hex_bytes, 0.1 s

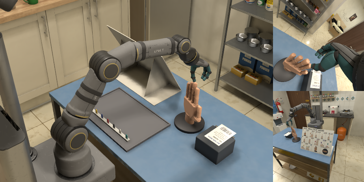R 254 845 1227, 0 100 0, 93 0 36, 28, tips 12 19 104, 20 60 105, 6 60 105. Base. Camera 1111, 0 59 80, 100 0 0

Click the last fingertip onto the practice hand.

80C80585F7EA7F67E1A56800800800800800800800800800800800800
